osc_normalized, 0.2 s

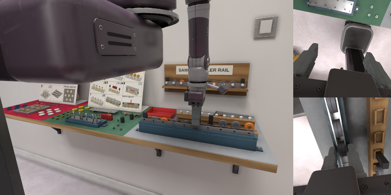R 424 -241 79, -1 0 -100, 100 -1 -1, 24. L 331 253 310, 0 0 -100, 0 -100 0, 94. Base. Camera -197 -317 326, 88 40 -24, 41 -91 -4

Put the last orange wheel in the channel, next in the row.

[0.006, -0.008, 0.032, 0.000, 0.000, 0.000, 0.49, 0.000, 0.000, 0.000, 0.000, 0.000, 0.000, -1.00, 0.000, 0.000, 0.000]
